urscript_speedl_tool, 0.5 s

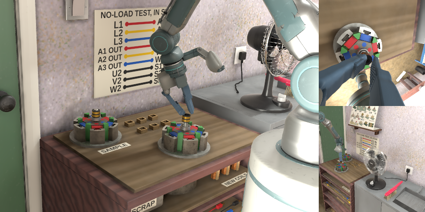R 123 461 1268, 37 92 9, 90 -38 20, 14. Camera 604, 2 34 94, 100 -6 0

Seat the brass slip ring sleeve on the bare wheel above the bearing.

speedl(in_tool([0.000, -0.005, 0.013, 0.00, 0.00, 0.00]), a=5)
rq_move(215)
